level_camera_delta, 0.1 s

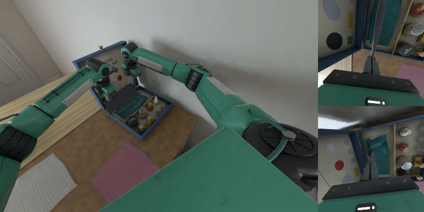R -173 495 643, -12 99 9, 79 15 -60, 2. L -286 497 490, -12 99 9, 79 15 -60, 2. Base. Head -31 49. Camera 1458, 0 75 66, 100 0 0

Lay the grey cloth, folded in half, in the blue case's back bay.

R512503528502500502498 L512502528502500503498 B500500500
